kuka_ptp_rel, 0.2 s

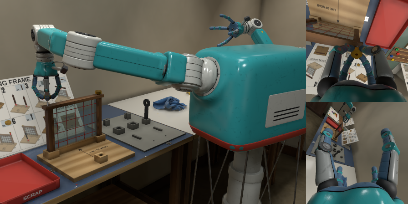R joints 49 50 7 81 -53 87 -139, 496 -288 451, 10 99 -7, 99 -10 7, 126, tips 0 -73 123, 72 0 123, 0 72 123, -72 0 123. L joints 73 95 -70 79 -77 91 164, 428 590 249, 0 0 -100, -95 30 0, 20, tips 0 16 123, 17 0 123, 0 -18 123, -17 0 123. Torso joints 459. Base. Camera -737 916 599, 79 -53 -30, -55 -84 4

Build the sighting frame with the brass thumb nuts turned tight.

L: PTP_REL {A1 -0.62, A2 -0.13, A3 -0.13, A4 -0.43, A5 0.65, A6 -0.47, A7 -0.51}
L: GRIP(5.7)
